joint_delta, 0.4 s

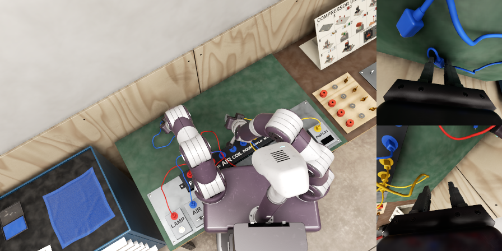R joints -53 15 24 120 62 -27 2, 380 85 207, 63 17 -76, 14 94 32, 45. L joints 25 32 61 72 35 -22 -14, 455 428 15, 38 41 -83, -74 68 0, 28. Torso joints 794. Base. Camera -220 128 1554, 39 11 -91, 0 -99 -12

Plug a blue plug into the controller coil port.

R500500500500500500500500 L496489510509495492509500 B500500500
